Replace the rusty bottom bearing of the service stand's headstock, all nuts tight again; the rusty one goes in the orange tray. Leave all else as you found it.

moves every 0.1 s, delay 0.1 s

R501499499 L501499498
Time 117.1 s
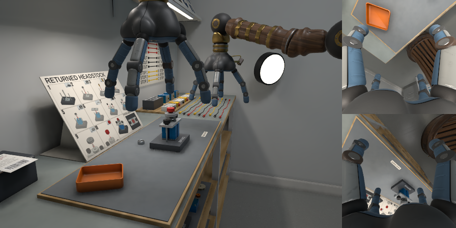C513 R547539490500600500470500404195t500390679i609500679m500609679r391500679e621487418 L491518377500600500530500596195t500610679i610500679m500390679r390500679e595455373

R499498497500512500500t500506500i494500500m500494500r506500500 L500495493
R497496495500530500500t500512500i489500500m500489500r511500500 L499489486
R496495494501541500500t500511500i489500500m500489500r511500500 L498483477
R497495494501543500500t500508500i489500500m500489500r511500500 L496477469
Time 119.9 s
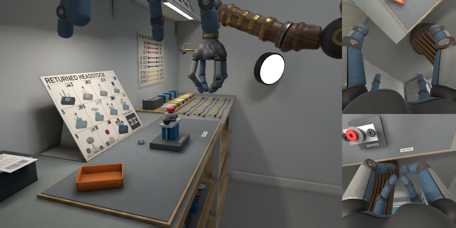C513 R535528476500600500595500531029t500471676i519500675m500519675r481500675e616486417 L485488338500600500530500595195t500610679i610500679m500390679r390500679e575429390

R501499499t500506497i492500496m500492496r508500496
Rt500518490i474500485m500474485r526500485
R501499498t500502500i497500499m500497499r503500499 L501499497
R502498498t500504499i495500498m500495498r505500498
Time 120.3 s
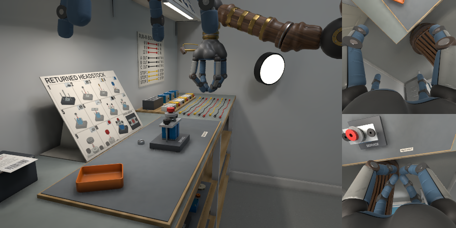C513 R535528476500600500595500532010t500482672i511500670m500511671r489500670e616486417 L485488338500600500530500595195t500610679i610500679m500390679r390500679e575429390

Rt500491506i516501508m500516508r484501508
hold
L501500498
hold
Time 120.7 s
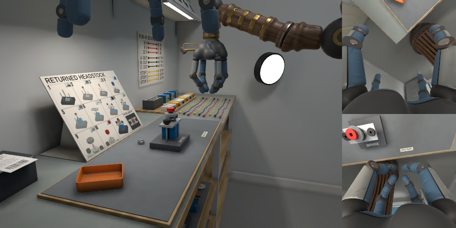C513 R535528476500600500595500532032t500474678i525500678m500525678r475500678e616486417 L485488338500600500530500596195t500610679i610500679m500390679r390500679e575429390

R500499498t500499500 B504501505
B513505518
L499500498 B523510534
B530513543
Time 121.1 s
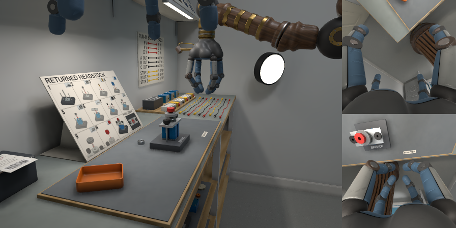C513 R528528473499600499594501535036t500472679i527500679m500528679r473500679e612486416 L483487332500600499526501597195t500610679i610500679m500390679r390500679e571429388

B531514543
B525511535
B514506520
hold
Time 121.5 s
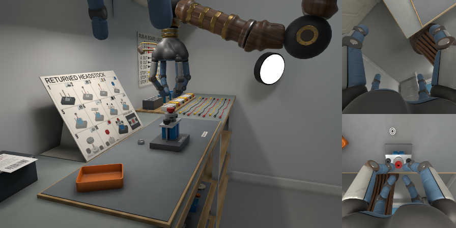C513 R497529456501600500589499546036t500472679i527500679m500528679r473500679e590486411 L469490311501600500514500599195t500610679i610500679m500390679r390500679e552429378

hold
hold
hold
hold
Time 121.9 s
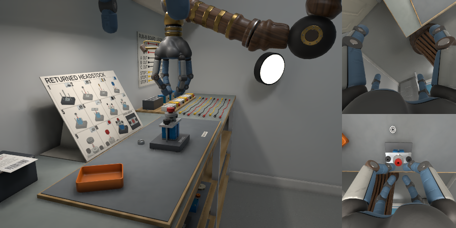C513 R501527457500600500589500546036t500472679i527500679m500528679r473500679e589486411 L474487313500600500514500599195t500610679i610500679m500390679r390500679e552428378

hold
hold
hold
hold
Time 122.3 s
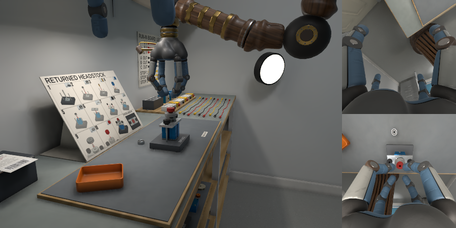C513 R498528456501600500589499546036t500472679i527500679m500528679r473500679e588486411 L470489311501600500514500599195t500610679i610500679m500390679r390500679e551429377

L504498500
R504499501
R504499501500501501500
R503499500
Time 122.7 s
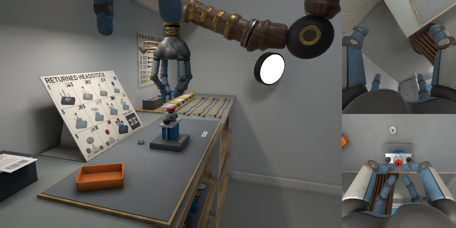C513 R500528457500600500589500546036t500472679i527500679m500528679r473500679e589486411 L472488312500600500514500599195t500610679i610500679m500390679r390500679e552429378

hold
hold
hold
hold
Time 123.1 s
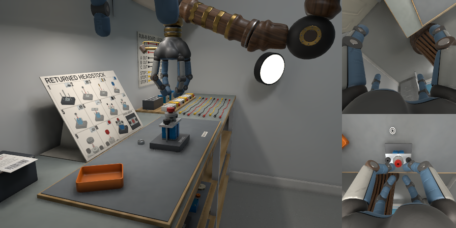C513 R500528457499600500589501546036t500472679i527500679m500528679r473500679e590486411 L471488312500600500514500599195t500610679i610500679m500390679r390500679e551429377

hold
hold
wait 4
R500499498
hold
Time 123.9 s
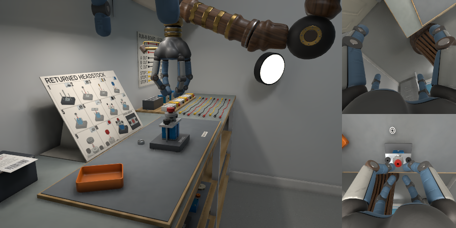C513 R501528457499600500589501546036t500472679i527500679m500528679r473500679e590486411 L471488312500600500514500599195t500610679i610500679m500390679r390500679e551429377

hold
hold
R499507498500518500500
R498515498500535500500
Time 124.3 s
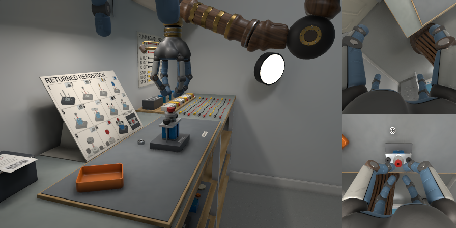C513 R500528457499600500589501546036t500472679i527500679m500528679r473500679e590486411 L471488312500600500514500599195t500610679i610500679m500390679r390500679e551429377

R499519498500535500500
R499520498501527500500
R500518498501515500500
R500515498
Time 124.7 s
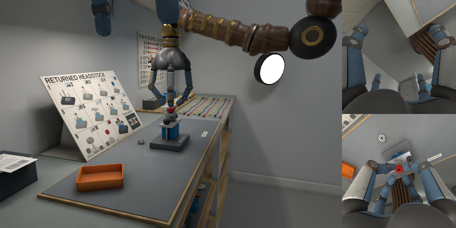C513 R499537457500600500600500496036t500472679i527500679m500528679r473500679e590487410 L471488312500600500514500599195t500610679i610500679m500390679r390500679e551429377

R501510499
R501506499
hold
R501500498
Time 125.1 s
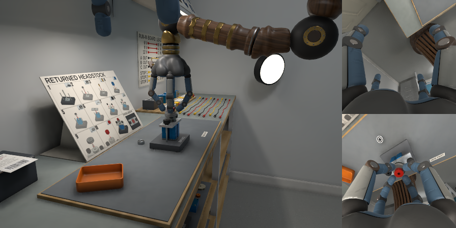C513 R499542457500600500600500495036t500472679i527500679m500528679r473500679e591487410 L471488312500600500514500599195t500610679i610500679m500390679r390500679e551429377

hold
R501499499
Rt500503500i497500500m500497500r503500500
Rt500505500i495500500m500495500r505500500
R501499499500499500500t500505500i495500500m500494500r505500500
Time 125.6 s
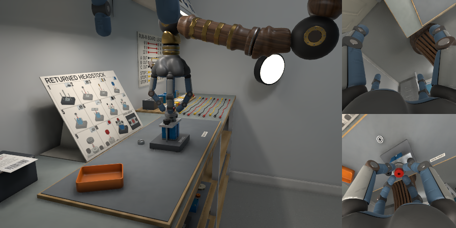C513 R499542457500600500600500495035t500473679i527500679m500527679r473500679e592487410 L471488312500600500514500599195t500610679i610500679m500390679r390500679e551429377

Rt500505500i495500500m500494500r505500500
R500499499500499500500t500505500i495500500m500494500r505500500
R501499499500495500500t500500499i494500500m500494500r506500500
R501499499500489500500t500503498i495500497m500494496r505500497
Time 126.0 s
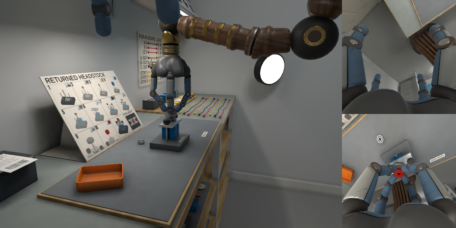C513 R499542457500600500600500496023t500479679i522500680m500522680r478500680e592487410 L471488312500600500514500599195t500610679i610500679m500390679r390500679e551429377

R501500499500476500500t500508496i489499493m500488492r512500493
R500500499500461501500t500512494i483499489m501482489r517501489
R501498499500455501500t500512494i483497490m503482490r518503490
R501498498500454500500t500511494i484494491m506482490r517506490
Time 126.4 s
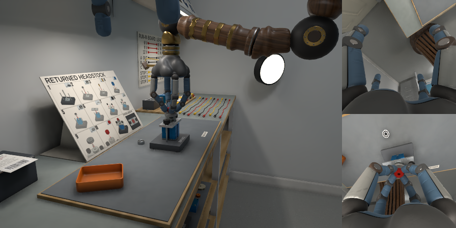C513 R499542457500600500595500533021t500480678i519504678m496520679r480497679e592487410 L471488312500600500514500599195t500610679i610500679m500390679r390500679e551429377

R501498498500453500500i485492492m509483490r517508490
R501498498500453500500i485492491
R500498499501454500500m504483491
R500498499500454500500
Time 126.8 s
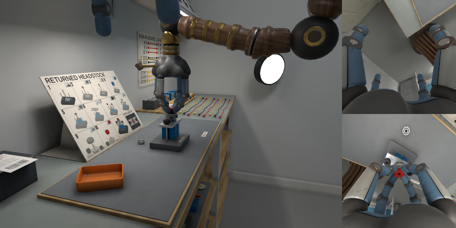C513 R499542457500600499558501582020t500480678i520501679m500520679r480500678e592487410 L471488312500600500514500599195t500610679i610500679m500390679r390500679e551429377

R500498499500454500500i482498490m501483490r515502491
R500498499500454500500
R500498499500454500500
R500498498500454500500
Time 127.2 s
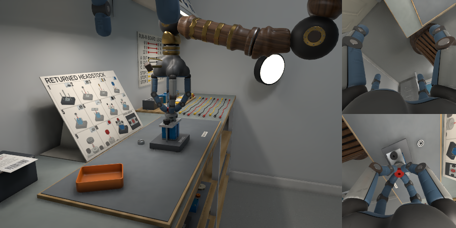C513 R499542457500600499482501598020t500480678i521500678m501520678r481500678e592487410 L471488312500600500514500599195t500610679i610500679m500390679r390500679e551429377

R500498498500454500500
R500498498500454500500
R500498498500454500500
R500498498500454500500
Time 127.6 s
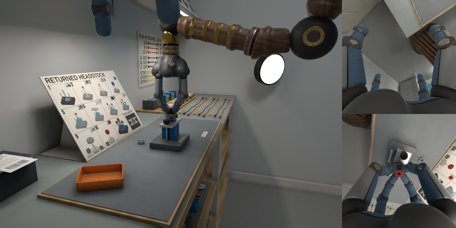C513 R499542457500600499422501563020t500480678i521500678m501520678r481500678e591487411 L471488312500600500514500599195t500610679i610500679m500390679r390500679e551429377

R500498498500454500500
R500498498500454500500
R501498498501454500500
R501498498501454501500
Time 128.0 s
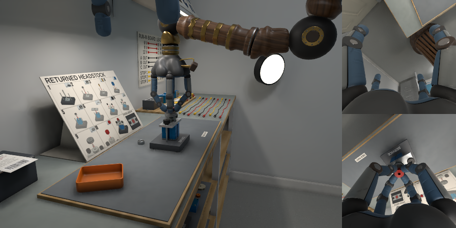C513 R499542457501600499400501497020t500480678i521500678m501520678r481500678e591487411 L471488312500600500514500599195t500610679i610500679m500390679r390500679e551429377

R501498498500454500500
R501498498500454500500
R501498498500454500500
R501498498500454500500
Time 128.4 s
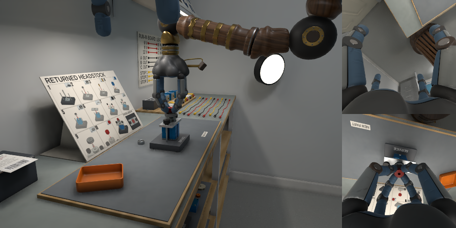C513 R499542457501600500426500432020t500480678i521500678m501520678r481500678e591487411 L471488312500600500514500599195t500610679i610500679m500390679r390500679e551429377

R501498498500454500500
R502498498501454500500
R502498498501454501500
R502498499500454501500
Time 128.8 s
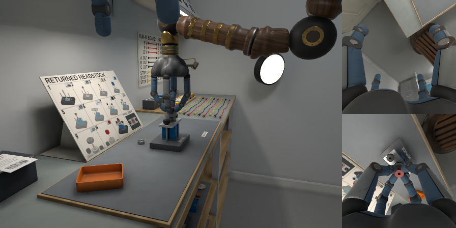C513 R499542457501600500488500401020t500480678i521500678m501520678r481500678e591487411 L471488312500600500514500599195t500610679i610500679m500390679r390500679e551429377

R502498499500454500500
R501498499500458500500
R501498499500474500500m501483491r514503492
hold
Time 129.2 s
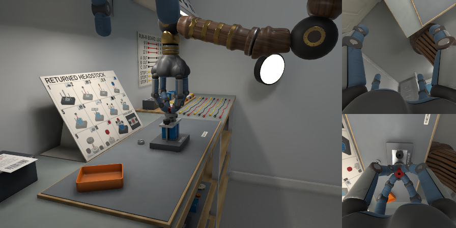C513 R499542457500600500554500416020t500480678i521500678m501520678r481500678e592487411 L471488312500600500514500599195t500610679i610500679m500390679r390500679e551429377

hold
hold
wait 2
R501497500
hold
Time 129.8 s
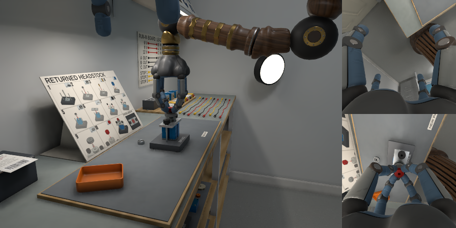C513 R499542457500600500560500420020t500480678i521500678m501520679r481500678e592487411 L471488312500600500514500599195t500610679i610500679m500390679r390500679e551429377

hold
R501499499
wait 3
R501498499t500507497i488498495m500489495r509501496
R500497499500501500500t500501499i498500499m500498499r502500499
R500497499500504500500t500499500i501500500m500501500r499500500
R501498499500510500500t500499500m500501500r499500500
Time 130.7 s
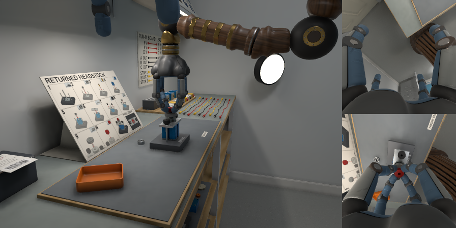C513 R499542457500600500560500420021t500480678i521500679m501520679r480500678e592487411 L471488312500600500514500599195t500610679i610500679m500390679r390500679e551429377

R501498499500524500500t500498499i501500499m500501499r498500499
R501498499500538500500t500497499i502500499m500502499r498500499
R501499499501545500500i503500499m500503499r497500499
R501499499501546500500
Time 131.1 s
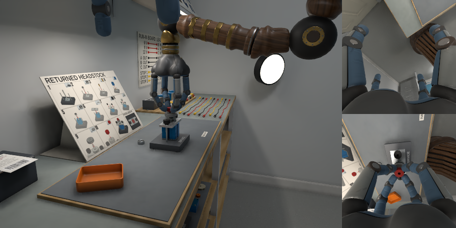C513 R499541457501600500528500404027t500477678i524500679m501523679r478501678e591487411 L471488312500600500514500599195t500610679i610500679m500390679r390500679e551429377

R501499499500546500500t500499500i501500500m499502500r498500500
R500499498500546501500t500499501r498499501
R500499498500546500500t500499501i500500501
R501499499500546500500t500499501
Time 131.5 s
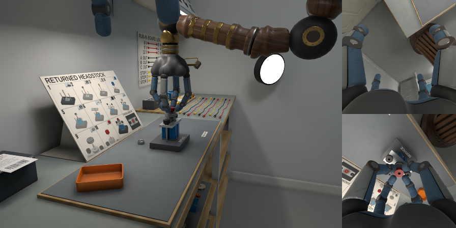C513 R499541457500600500458500409031t500475678i526500678m500526678r475500678e591487411 L471488312500600500514500599195t500610679i610500679m500390679r390500679e551429377

R501499499500545500500
R501499499500545500500
R501499499500546500500
R501499499500546500500
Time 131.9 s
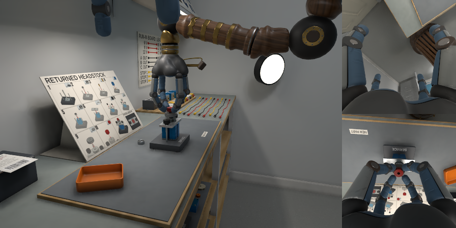C513 R499541457501600500409501458032t500474679i526500679m500526678r474500678e591487411 L471488312500600500514500599195t500610679i610500679m500390679r390500679e551429377

R501499499500545500500
R501499499500545501500
R501499499500546501500
R501499499500546500500
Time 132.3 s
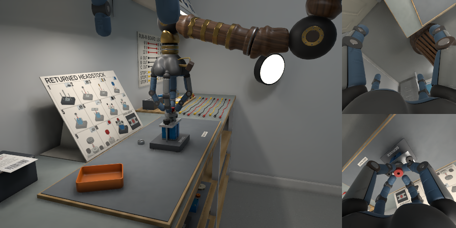C513 R499541457500600500404500527032t500474679i526500679m500526678r474500678e591487411 L471488312500600500514500599195t500610679i610500679m500390679r390500679e551429377

R501498499500546500500
R501499499500546500500
R501499498500545500500
R501499498500545500500
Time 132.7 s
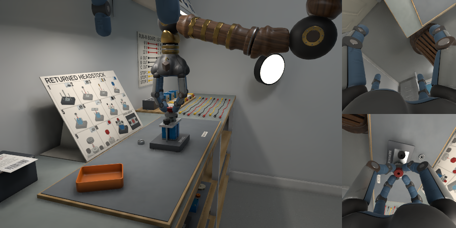C513 R499541457500600500445501583032t500474679i526500679m500526678r474500678e591487411 L471488312500600500514500599195t500610679i610500679m500390679r390500679e551429377

R501499499500546501500
R501499499500546501500
R501499499500546500500
R501499499500546500500
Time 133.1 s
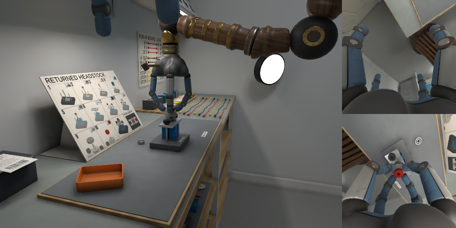C513 R499541457500600500512501599032t500474679i526500679m500526678r474500678e591487411 L471488312500600500514500599195t500610679i610500679m500390679r390500679e551429377

R501499499500545500500
R501499499500545500500
R501498498500546500500
R501498498501546500500
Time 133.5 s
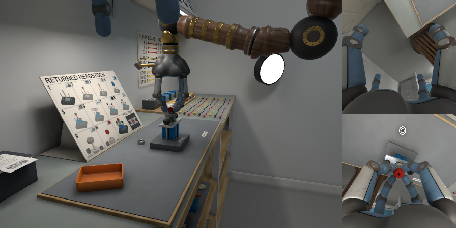C513 R499542457500600499574500568032t500474679i526500679m500526678r474500678e591487411 L471488312500600500514500599195t500610679i610500679m500390679r390500679e551429377

R501499499501545500500
R501499499500542500500
R501499499500526501500
R501499499500509501500
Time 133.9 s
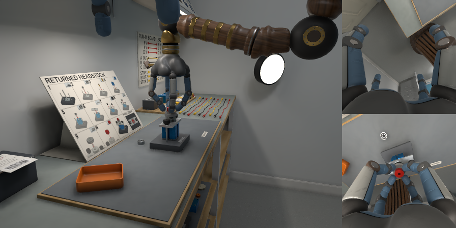C513 R499541457500600500600500506032t500474679i526500679m500526678r474500678e591487410 L471488312500600500514500599195t500610679i610500679m500390679r390500679e551429377

R501499499500501500500
hold
hold
hold
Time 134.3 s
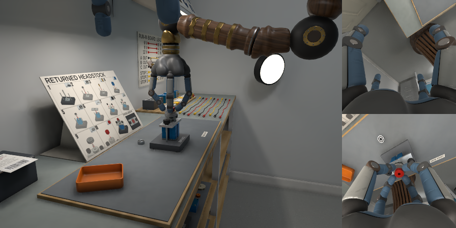C513 R499541457500600500600500498032t500474679i526500679m500526678r474500678e591487410 L471488312500600500514500599195t500610679i610500679m500390679r390500679e551429377

hold
R502500499
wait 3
Rt500505500i495500500m500496500r504500500
hold
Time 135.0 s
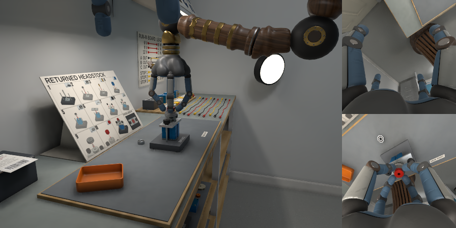C513 R499542457500600500600500498032t500474679i526500679m500526678r475500678e592487410 L471488312500600500514500599195t500610679i610500679m500390679r390500679e551429377

R500499498500499500500t500505500i495500500m500496500r504500500
R500499498500498500500t500505500i494500500m500496500r504500500
R501499499500495500500t500500499i499500499m499500500r504500500
R501499499500490500500t500502499i496500498m500498499r501500499
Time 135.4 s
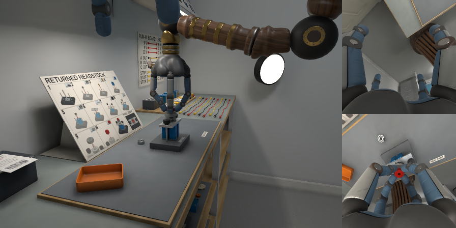C513 R499542457500600500600500500023t500480680i521500680m500523679r478500679e592487410 L471488312500600500514500599195t500610679i610500679m500390679r390500679e551429377

R501499498500476500500t500505498i492499496m500493497r506501497
R501499498500461500500t500507497i490499495m501491496r508501496
R501499499500455500500i489499495r508501496
R501499499500454500500t500507496i488499494m500490495r509500495
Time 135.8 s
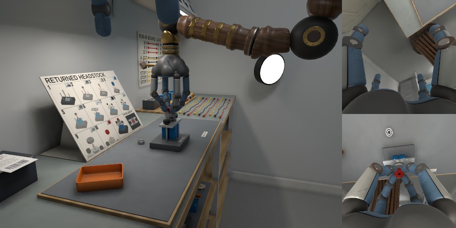C513 R499542457500600500590500543022t500480679i521500679m500522679r479500678e591487410 L471488312500600500514500599195t500610679i610500679m500390679r390500679e551429377

R501498499500454501500i487499493m500489494r510500494
R501498499500454501500t500508496m501488494r511500494
R501498499500454500500
R500498499500454500500
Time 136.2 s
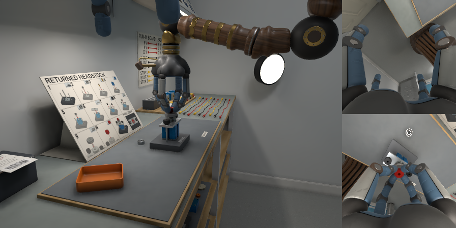C513 R499542457500600499540501592021t500480679i520500679m500521678r480500678e592487410 L471488312500600500514500599195t500610679i610500679m500390679r390500679e551429377

R500498499500454500500
R500498499501454500500
R500498499501454500500
R500498499500454500500
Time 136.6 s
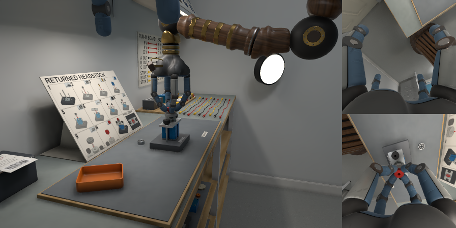C513 R499542457500600500471500596021t500480679i520500679m500521678r479499678e591487411 L471488312500600500514500599195t500610679i610500679m500390679r390500679e551429377

R500498499500454500500
R500498499500454500500
R500498499500454500500
R500498499500454500500
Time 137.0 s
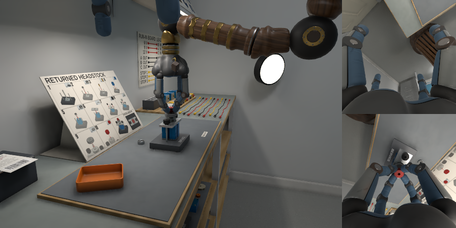C513 R499542457501600500415501553021t500480679i520500679m500521678r479499678e591487411 L471488312500600500514500599195t500610679i610500679m500390679r390500679e551429377

R500498499500454500500
R500498499500454500500
R500498499500454501500
R500498499500454501500
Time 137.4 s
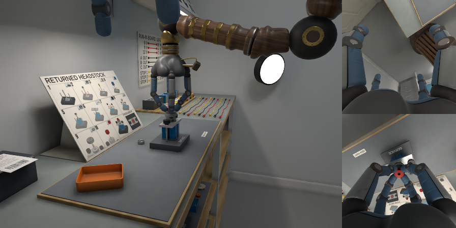C513 R499542457501600500401501485021t500480679i520500679m500521678r480499678e591487411 L471488312500600500514500599195t500610679i610500679m500390679r390500679e551429377

R500498498500454500500
R500498498501454500500
R500498498501454500500
R500498498500454500500
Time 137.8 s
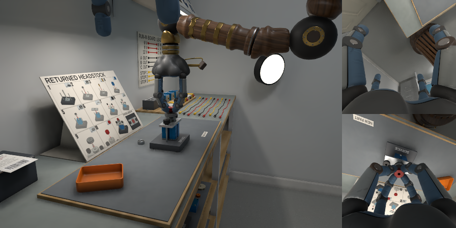C513 R499542457501600500435501424021t500480679i520500679m500521678r480499678e591487411 L471488312500600500514500599195t500610679i610500679m500390679r390500679e551429377

R500498498500454500500
R500498498500454501500
R500498498500454501500
R500498498500454500500
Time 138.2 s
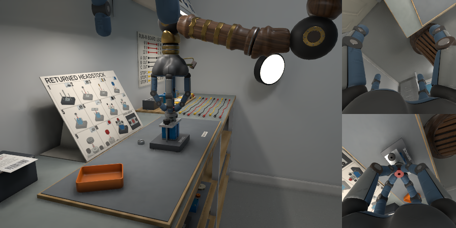C513 R499541457500600500500500400021t500480679i520500679m500521678r480499678e592487411 L471488312500600500514500599195t500610679i610500679m500390679r390500679e551429377

R500498498500454500500
R500498498500458500500i488499494m501490495r510501495
R501498498500474500500
hold
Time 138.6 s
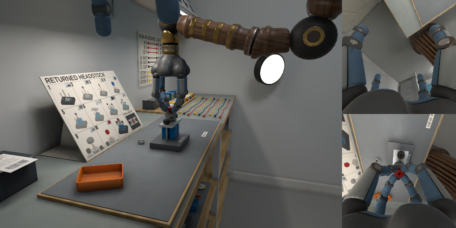C513 R499541457500600500556500417021t500480679i521500679m501521678r480500678e592487411 L471488312500600500514500599195t500610679i610500679m500390679r390500679e551429377

R501498498500499501500
hold
Rt500506497i490500496m500492496r507500497
Rt500502499i497500499m500497499r503500499
